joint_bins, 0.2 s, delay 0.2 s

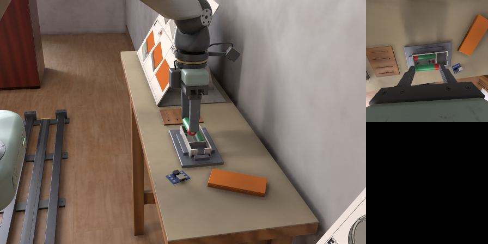R joints 46 36 59 109 -42 60 -147, 516 -31 65, 0 -10 -99, 0 -99 10, 64. Torso joints 430. Camera 314 -806 490, 21 86 -47, 98 -21 4

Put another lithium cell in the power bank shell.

127 130 126 128 126 127 129 130 128
